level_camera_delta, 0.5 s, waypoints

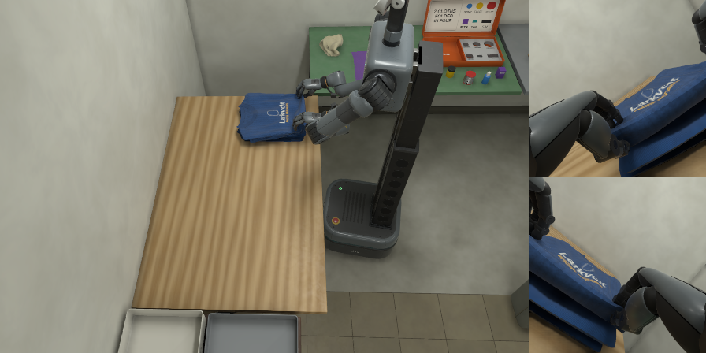R 111 1681 1716, -54 84 2, -84 -54 2, 3, tips 12 32 124, 24 50 125, 6 52 126, -13 50 122. L 100 1680 1506, -53 85 6, 85 53 -2, 32, tips 16 -23 124, 26 -71 125, 6 -71 124, -15 -71 121. Base. Camera 1758, -4 81 58, 100 5 0

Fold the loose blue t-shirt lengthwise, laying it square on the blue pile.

R501500501500500500497t508532487i499482492m500489494r500497499 L498500510509505500499t500500500i500500500m500499500r500500500 B500500500
